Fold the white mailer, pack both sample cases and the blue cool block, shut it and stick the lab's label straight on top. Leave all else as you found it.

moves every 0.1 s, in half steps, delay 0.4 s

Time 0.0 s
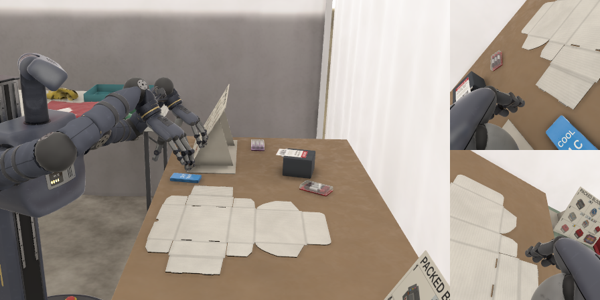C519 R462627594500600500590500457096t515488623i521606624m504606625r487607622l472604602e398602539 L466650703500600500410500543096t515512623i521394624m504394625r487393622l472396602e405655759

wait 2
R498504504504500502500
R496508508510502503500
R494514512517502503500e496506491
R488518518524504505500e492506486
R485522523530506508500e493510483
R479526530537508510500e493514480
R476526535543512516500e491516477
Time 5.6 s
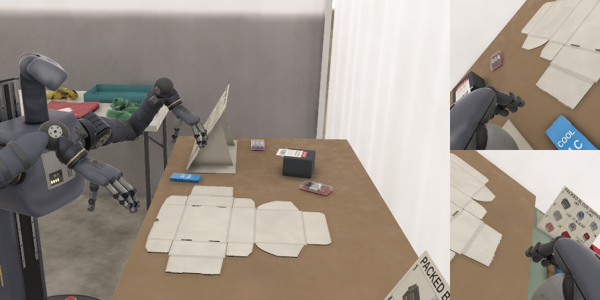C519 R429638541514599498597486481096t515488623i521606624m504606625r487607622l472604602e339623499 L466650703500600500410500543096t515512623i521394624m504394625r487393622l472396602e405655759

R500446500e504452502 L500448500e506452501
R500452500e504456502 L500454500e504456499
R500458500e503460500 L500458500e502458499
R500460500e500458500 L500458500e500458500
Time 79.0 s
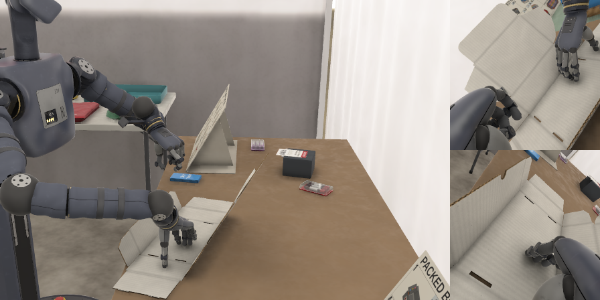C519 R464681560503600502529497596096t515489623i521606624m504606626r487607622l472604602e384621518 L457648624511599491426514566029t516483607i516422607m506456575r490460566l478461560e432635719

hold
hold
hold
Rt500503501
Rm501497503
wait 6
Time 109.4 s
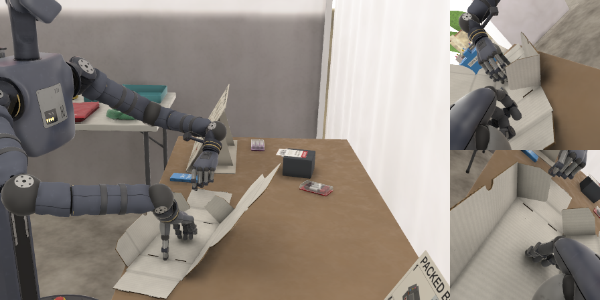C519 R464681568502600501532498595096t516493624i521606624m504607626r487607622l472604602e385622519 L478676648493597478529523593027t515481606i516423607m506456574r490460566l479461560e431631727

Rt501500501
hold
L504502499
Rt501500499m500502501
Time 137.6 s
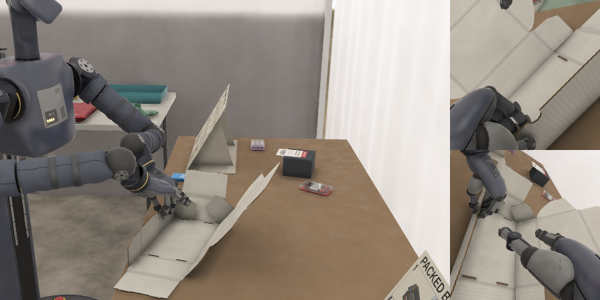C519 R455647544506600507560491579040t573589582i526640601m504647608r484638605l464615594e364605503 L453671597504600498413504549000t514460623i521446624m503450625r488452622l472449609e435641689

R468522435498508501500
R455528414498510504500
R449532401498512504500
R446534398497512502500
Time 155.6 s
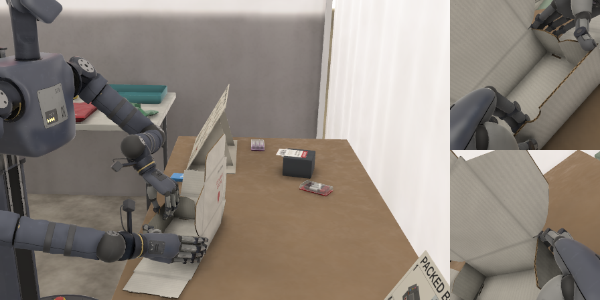C519 R466668560520529594596511476096t518463606i521630607m504630608r488631604l470624585e357632513 L453672597503600499413504549003t516463623i521443624m507447625r488451620l472446609e435641689

Rt490501500 Lt500503500m497493500r500494500
hold
Rt490502500i500499500 Lt500501500
L500500500
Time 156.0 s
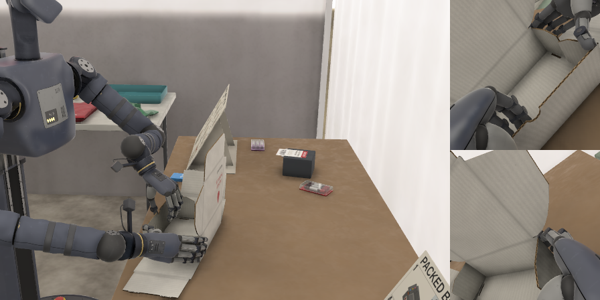C519 R466668560520529594596512476096t517463606i521629607m504630608r488631604l470624585e357631513 L453672597503600499413504548038t515480625i521426625m507430626r488429622l472426610e435641689

hold
Rt490502501
Ri501500501 L500500500
hold
L502496499
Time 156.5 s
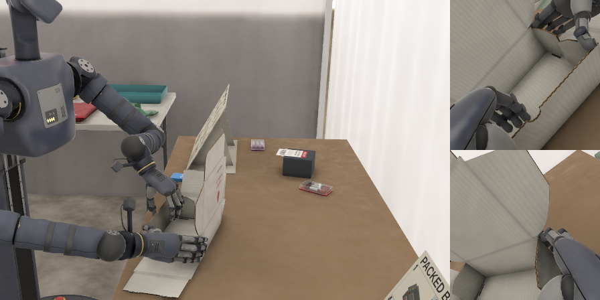C519 R466668561520529594596512476096t516463606i521629607m504630608r488631604l470624585e357631513 L453672597503600498413504548045t515483625i521423625m504423626r488423622l472420610e435641689

L502488499500498500500
L500474500500496500500
L499438506501494502500
L503406515
L519408548500520500500e534456547
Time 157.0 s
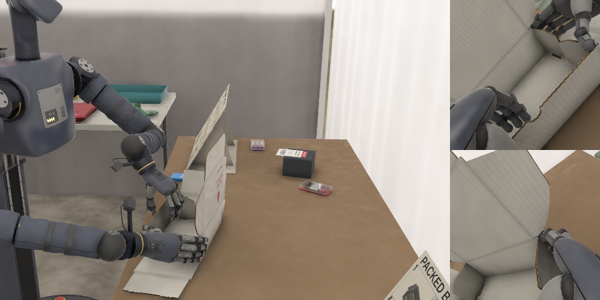C519 R466668561520529594596512476096t515464606i521630607m504630608r488631604l470624585e357631512 L453672597503600499413504548046t515484625i521423625m504423626r488423622l472420610e435641689

L535430583500546500500
L545442603498560501500
L544446602497560500500
Rt490502500i500499500 L534454581497550500500
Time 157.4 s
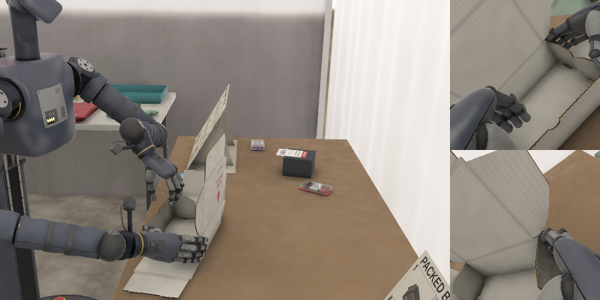C519 R466668560520529594596512476096t515464606i521630607m504630608r488631604l470624585e357631512 L453657599503600498412503547046t515484625i521423625m504423626r488423622l472420610e438638687

L524466557499536498500
L515482528500520500500
Rt490502500 L507494510
hold
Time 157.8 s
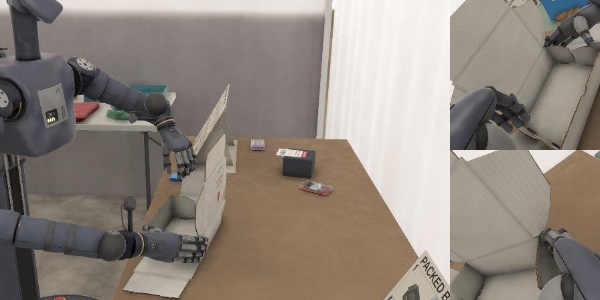C519 R466668561520529594596512476096t515464606i521630607m504630608r488631604l470624585e357631512 L462644620503600496438504578046t515484625i521423625m504423626r488423622l472420610e441627713

hold
hold
hold
L500502500
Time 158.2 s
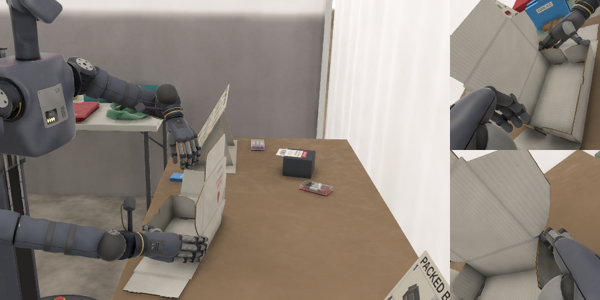C519 R466668561520529594596512476096t515463606i521630607m504630608r488631604l470624585e357631512 L464641626502600496449505586046t515484625i521423625m504423626r488423622l472420610e439622723

Ri500499501
hold
Rt491502501
hold
L502502503500502500500
Ri501499501 L520506525503516500500
L543510553503534500500
L567514583503550500500
L578518599504562502500
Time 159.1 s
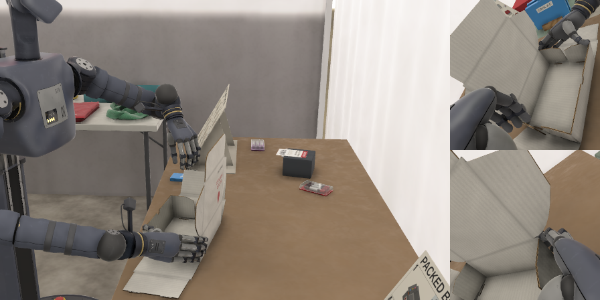C519 R466668561520529594596512476096t515464606i521630607m504630608r488631604l470624585e357631512 L464641626502600496449505586046t515484625i521423625m504423626r488423622l472420610e439622723

L580522598504564502500
L570532580503560500500
L542556541502544499500
Ri500499501 L516576501502528499500
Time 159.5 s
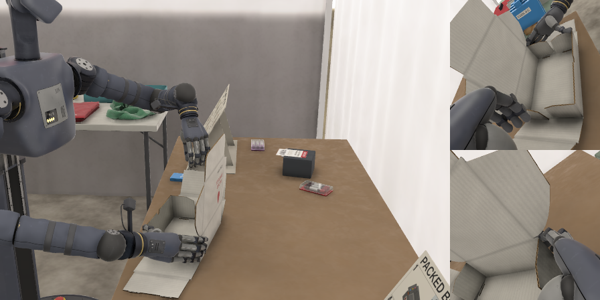C519 R466668561520529594596512476096t515464606i521630607m504630608r488631604l470624585e357631512 L474644639501600498474502597046t515484625i521423625m504423626r488423622l472420610e436618731

L499574474502520499500
L494552460502516499500
L491514453502512499500
L489478451502508499500
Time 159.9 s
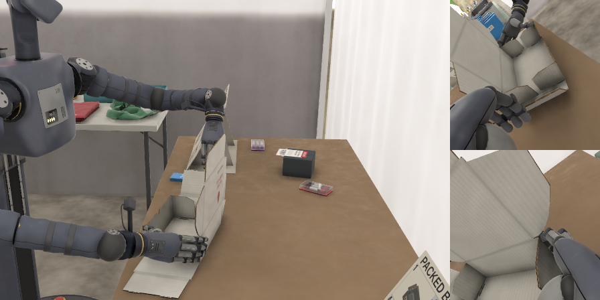C519 R466668561520529594596512476096t515464606i521630607m504630608r488631604l470624585e357631512 L486653652499600499511501599046t515484625i521423625m504423626r488423622l472420610e437617731

L490462448500508500500
L489464447500508500500
Rt491501500 L487472445500506500500
L488474442500506500500
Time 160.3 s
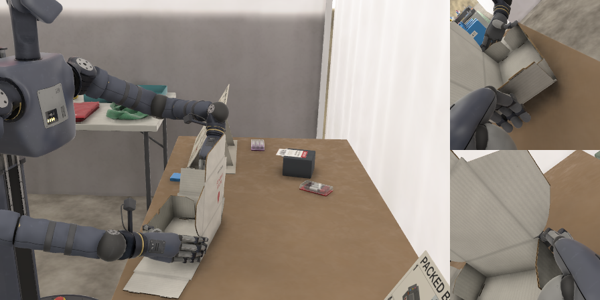C519 R466668561520529594596512476096t515464606i521630607m504630608r488631604l470624585e357631512 L484660644500600500522500598046t515484625i521423625m504423626r488423622l472420610e439622724

L487480441500506500500
L488486439500506500500
L488500439500508500500e514496455
L488512439500508500500m499499499
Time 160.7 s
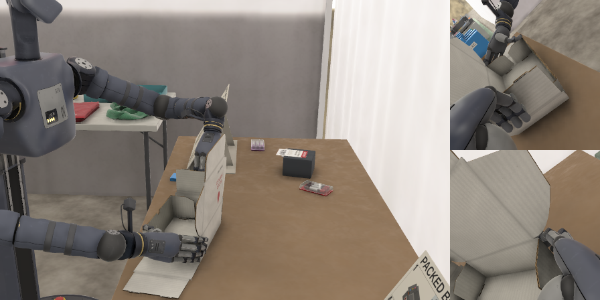C519 R466668561520529594596512476096t515464606i521630607m504630608r488631604l470624585e357631512 L482653633500600500527500596046t515484625i521423625m504423626r488423622l472420610e443620716

L487526445500508500500
L489534451500508500500
Rt490502500 L492536464500506500500
L495528476m500498501
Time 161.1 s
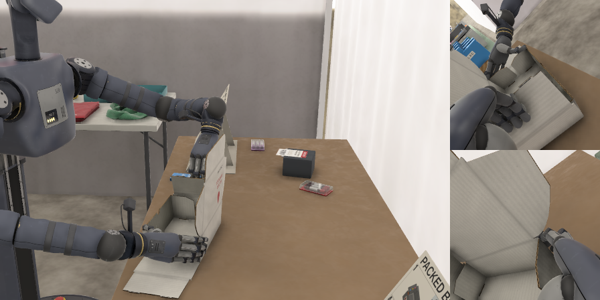C519 R466668561520529594596512476096t515464606i521630607m504630608r488631604l470624585e357631512 L479652620500600501532500595045t515484625i521423625m504423625r488423622l472420610e447619706

L498518487499502498500i500497501
Li500496501m501498501
Li500496501
Ri501498500
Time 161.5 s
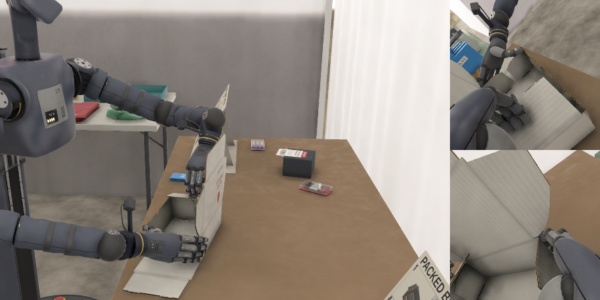C519 R466668561520529594596512476096t515464606i521630607m504630608r488631604l470624585e357631512 L477658611500600501537500593044t515484625i521426625m503423624r488423622l472420610e448622697

L501504502i500496500m500501500
L501514502i500496500
L502526503
L502538506
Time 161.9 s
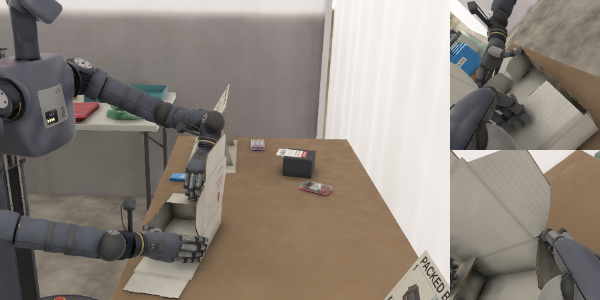C519 R466668561520529594596512476096t515463606i521630607m504630608r488631604l470624585e357631512 L477659610500600500537500593046t515484625i521424626m504422625r488423622l472420610e447622696

Ri501500501 L503546508
L503548510i500501500
L503550510501500502500i500502500
L505548511
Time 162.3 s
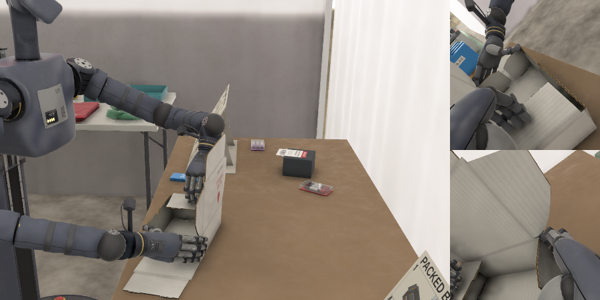C519 R466668561520529594596512476096t515463606i521629606m504630608r488631604l470624585e357631512 L477662610500600500537500593047t515484625i521421626m504422625r488423622l472420610e447623696

Ri500499501 L504546509i500502500
L503538508
L502528506i500503500
L502516503
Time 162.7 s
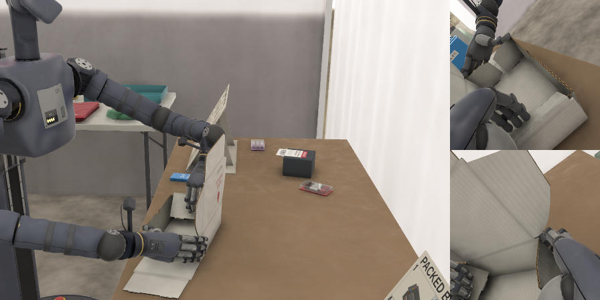C519 R466668561520529594596512476096t515464606i522630607m504630608r488631604l470624585e357631512 L477671612500600500537500593047t515484625i521421626m504423625r488423622l472420610e445627697

Ri500499501
hold
Li500504499
L501502502t500495500i500502500r500504500l500503500
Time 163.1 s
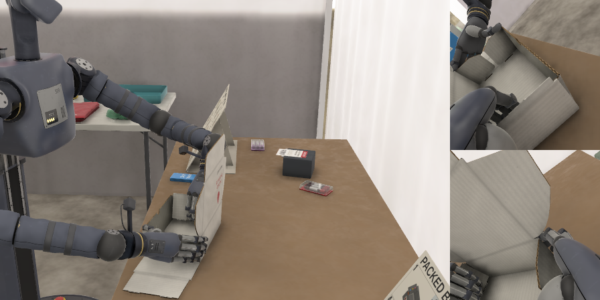C519 R466668561520529594596512476096t515464606i522630607m504630608r488631604l470624585e357631512 L478679613500600500537500593047t515484625i521421626m504423625r488423622l472420610e443630697

Ri499499501 L497504500i500501500r500505500l500504500
L493506497t500495500r500505500
L494504499t500495500i500501500r500505500l500504500
Lt500495500r500501500l500504500
Rt491502501i500499500 Lt500495500l500504500
L501502502t500495500l500505500
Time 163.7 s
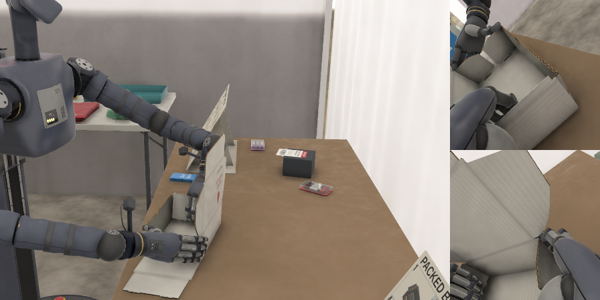C519 R466668561520529594596512475096t515464606i521630607m504630608r488631604l470624585e357631512 L477679613500600500537500593044t515480625i521421625m504423625r488426622l472423609e443630697

Lt500495500l500505500
L501500502t500495500l501505500
Lt500496500l501506500
Lt500496500i500501500l500506500
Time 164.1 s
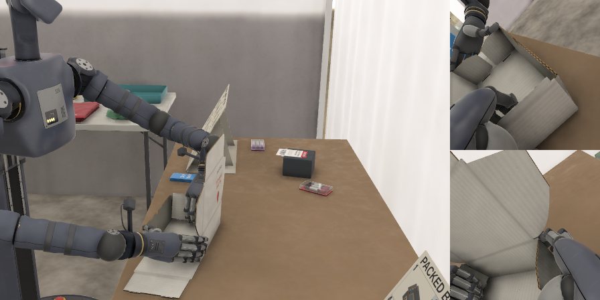C519 R466668561520529594596512476096t515464606i521630607m504630608r488631604l470624585e357631512 L477680613500600500537500593039t515476625i521421626m504423625r488428622l472427609e442631697

L501502502t500496500l500506500
Lt500495500l500500499
L502502503t500494498i500504500m500502500l500490499
Lt501482493i500511499m500505499r500502499
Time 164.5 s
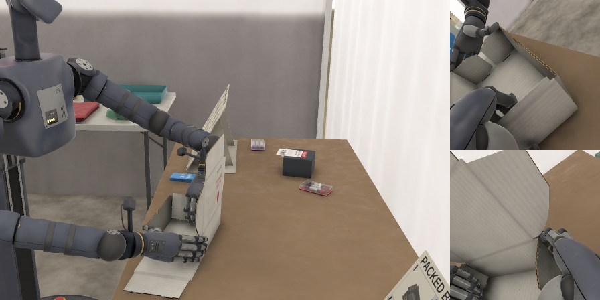C519 R466668561520529594596512476096t515464606i521629607m504630608r488631604l470624585e357631512 L477680613500600500537500593032t515469625i521421626m504423625r488427622l473434610e442631697

Lt503471486i500518496m500509497r500504499l500492500
Ri500500501 Lt504470485i499520495m500510497r500505499
Ri500500501 Lt504472486i499519495m500509498l500502500
Lt504476488i499517496r500503499l500502500
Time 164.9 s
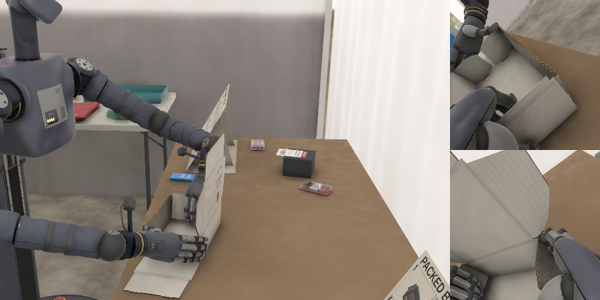C519 R466668561520529594596512476096t515464606i521629607m504630608r488631604l470624585e357631512 L477680613500600500537500593029t515466625i521421626m504423625r488427622l472433609e442631697

Ri500499500 L497496492m500505499r500502500l500502500
Rt492502500 Lt504479490i500514497m500505499r500503500l500502500
R500508503
Ri501499501 Li500514496l500502500
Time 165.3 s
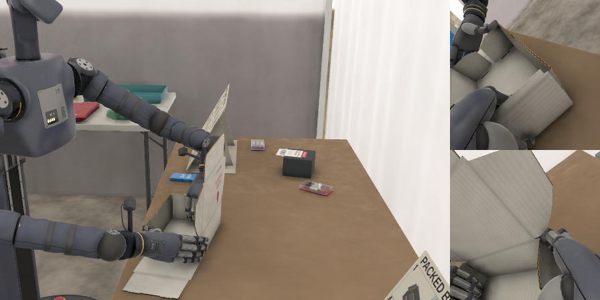C519 R466668561520529594596512476096t515464606i521630607m504630608r488631604l470624585e357631512 L477680614500600501537499593014t515457621i521428624m504429624r488431621l472425609e442631698

Lt504478489i499515495m500505498r500502500l500502500
R498506501499500498500t492502501 Lm500506498
R496500495503500508500 Ll500502500
R497492485504498516500i500498501 Ll500502500
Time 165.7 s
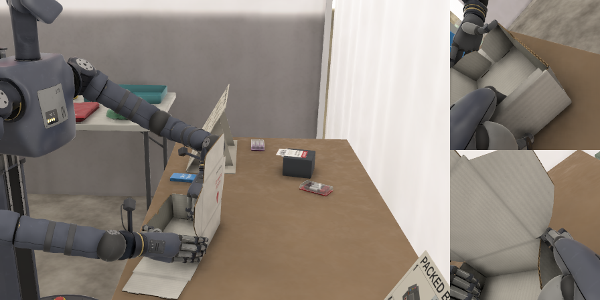C519 R466668560520529594596512476096t515463606i521630606m504630608r488631604l470624585e357631512 L477680615500600501537499593007t515454621i521431625m504433624r488434621l472429609e442631698

R488488459502498516500t495501501 Lt505480490i500515495
R474482440496498508500t502500500 Lt504484493i500514496
R443460448477492489500t507499500i499500500 Lt504492497i500511497m500503499
R418440475458482476500t507499499
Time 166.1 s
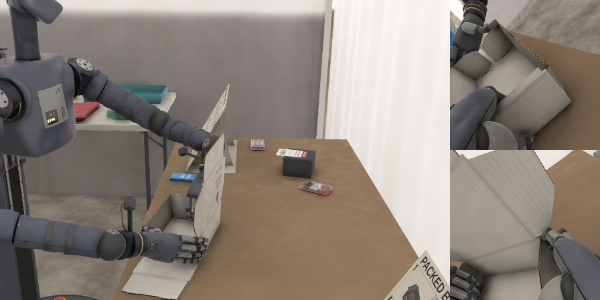C519 R466668560520529594596513476096t513464606i521631606m504630608r488631604l470624585e357630511 L477680614500600501537499593006t515453621i521432624m504433624r488435621l472431609e442631698

R424432510445480475500i500501500 Lt503490496m500504499r500503499
R449432542442480480500 Lt503490496
R479442560449484490500t501500500e502424479
R498454566455488496500e528444487
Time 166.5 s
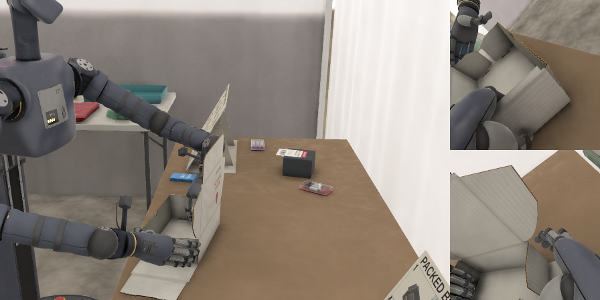C519 R460663550515535592596518477096t510465606i521629607m504630608r488631604l470624585e352622506 L477680613500600500537500593004t515452621i521432625m504433624r488435621l473432609e442631697

R506460567459488498500e544468496 Li499512497r500503499l500501500
R506464563462490498500e547484501
R506466553466494497500
R503478532479496498500 Ll500501500
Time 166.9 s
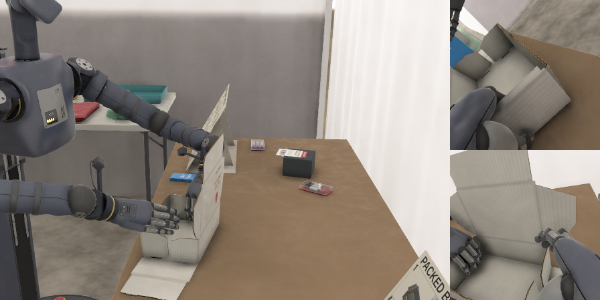C519 R448651556511567574599497488096t514464606i521630607m504630608r488631604l470624585e343605499 L477680613500600500537500593005t515452621i521432625m504434624r488436621l473432609e442631697

hold
R500500500500500500500 Lm501504499
hold
R500500500
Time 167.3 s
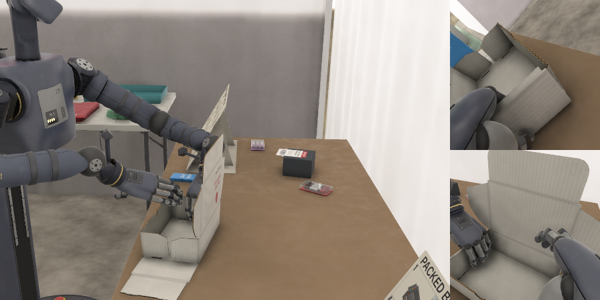C519 R449643568508585553600493497096t515464606i521630607m504630608r488631604l470624585e353600499 L477680613500600500537500593005t515453621i521432625m504434624r488436621l473433609e442631697

hold
hold
L498498501
L500498503
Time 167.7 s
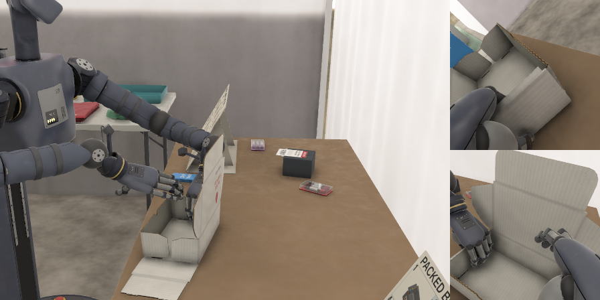C519 R449642569508586550600492497096t515464606i521630607m504630608r488631604l470624585e354600499 L477680613500600500537500593005t515453622i521433625m504434624r488436621l473434609e442631697

hold
R500498503
Lt503490497r500503499
hold
Rt504502502i500501499
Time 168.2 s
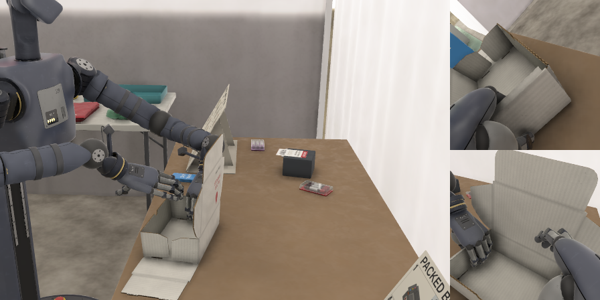C519 R449642569508586550600492497096t515464606i521630607m504630608r488631604l470624585e354600499 L477680614500600500537500593005t516453622i521433625m505434624r488436621l473434609e442631698

Rt530521511i501504497m500503501 Lt502487495i500512497m500505499r501503499l500501500
Rt558553507i503506496m500509500r498502500l498501499 Li500513496
Rt563585489i505511492m500519496r496509497l495501499
Rt533602466m500517495r496510496l492501498 Lt502486494m500505498l500501500
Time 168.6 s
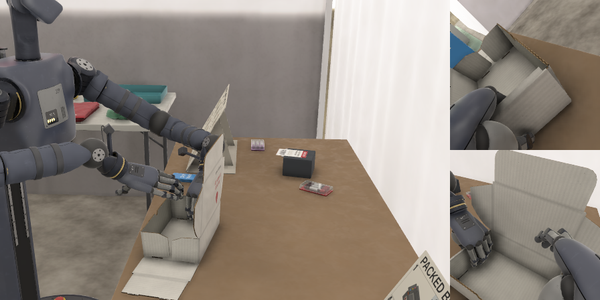C519 R449642569508586550600492497096t515464606i521630607m504630608r488631604l470624585e354600499 L477680614500600500537500593005t516453622i521433625m505434624r487437621l473434609e442631698

Rt491590460i503505496m500509497r497510494l492500499 Li499513496
Rt471558472i501503497
Rt482521491i500499501m500501500r499500500
Rt491500504i494480517m500483513r500491508l499501498
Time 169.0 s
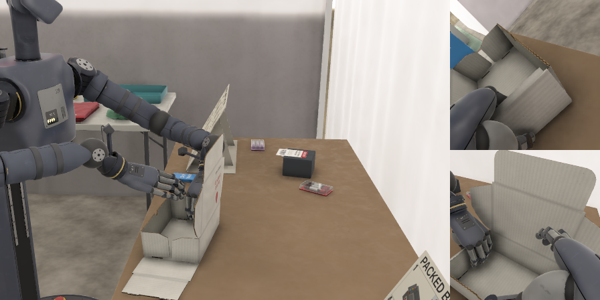C519 R449642569508586550600492497096t572511614i524637603m504641607r486635603l468625584e354600499 L477680614500600500537500593004t516453623i521433625m505435625r488437620l473434609e442631698

Rt492481513i490448530m499436521r502456522l501482513
Rt481468513i491420525m501401492r505413504l509441516
Rt469458503i496431511m502415456r506410467l516420488
Rt470464494i501453498m503457451r505444450l514438461
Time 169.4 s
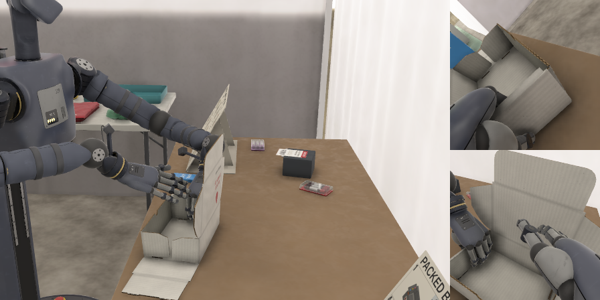C519 R449642569508586550600492497033t566599575i527643598m504651604r483645597l461623586e354600500 L477680614500600500537500593004t516453623i521433625m504435624r488437620l473435609e442631698

Rt478475492r502483462l511475460
R500500500t490489496i500493498
Rt496497497i500497499r500499494l501500494
R505502514494498499500t498498499i500498499
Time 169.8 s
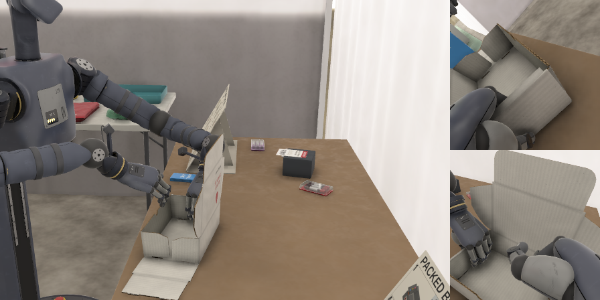C519 R449642569508586550600492497000t544571589i516568629m505553602r488557605l467564601e354600499 L477680614500600500537500593004t516453623i521433625m504435624r488437620l473435609e442631698

R513508542486496498500
R524512574476492495500t498499499i500499500l500500499
R532516600468490493500
R539518615463488492500i500499500 Lm500505498r500504498l500501500
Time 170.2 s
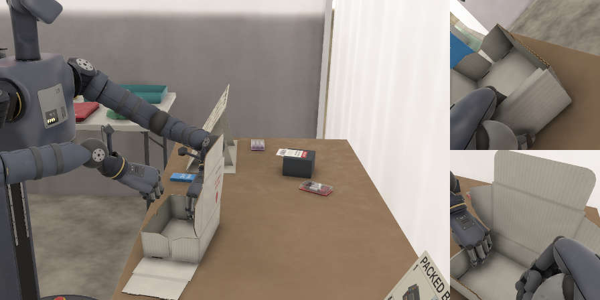C519 R449642569508586550600492497000t523546582i517549625m507544575r490540567l477539561e354600499 L477680614500600500537500593004t516453623i521433625m504435624r488437620l473435609e442631698

R539520622461488491500e640522579
R538522621461488491500
R538522618461488491500 Lt502483492i500515495m500506497l500501500
R530530597468490493500 Lr500503499
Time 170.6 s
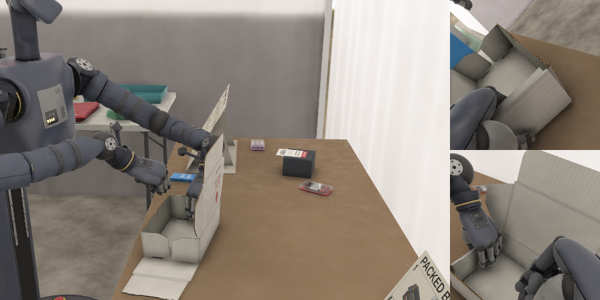C519 R452644580508592539599490503000t521545581i517549625m507544575r490540566l478539560e369605505 L477680614500600500537500593004t516453623i521433625m504435624r488437620l473435609e442631698

R515544551 Lm500506498
R501546512 L499498498t502483493i499515495
R496526495
R498506497500500500500
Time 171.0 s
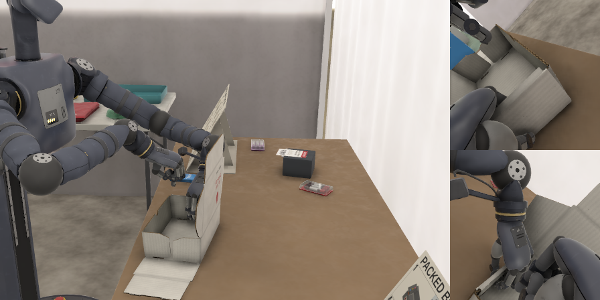C519 R462650607513599510598486517000t521545581i517548625m507544575r490540566l478539560e398610524 L477680614500600500537500593004t516453623i521433625m504435624r488438620l473436609e442631698

hold
hold
R500500500
hold
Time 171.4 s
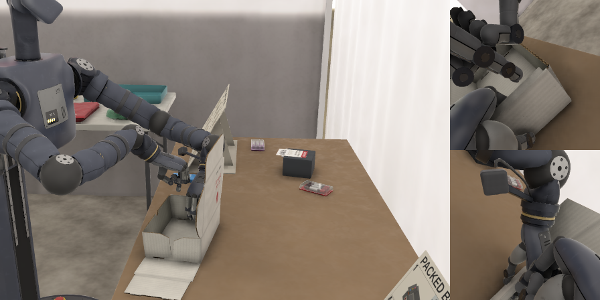C519 R463658613514599503597486520000t521545581i517548625m507544575r490540566l478539560e402614531 L477680614500600500537500593004t516453623i521433625m504435624r488438620l473437609e442631697

L499498498
R499500498
hold
hold
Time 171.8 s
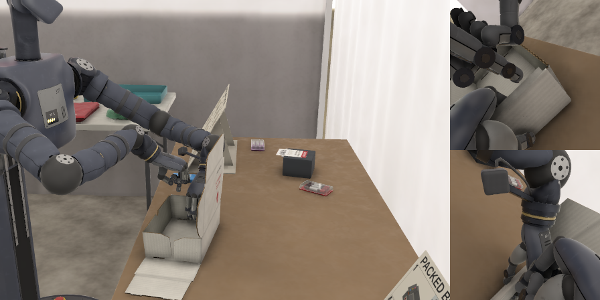C519 R464658614514599503597486520000t521545581i517548625m507544575r490540566l478539560e402614531 L477680614500600500537500593004t516453623i521433625m504435624r488438620l473437609e442631697

R499504496500498500500
R498510494500496500500e494496492 Lt501487494i500511496m500505498l500499500
R499514496500496500500 Lt500490496i500509498m500503499r500502499
R499512498 L500502500t500493497i500508498r500501500
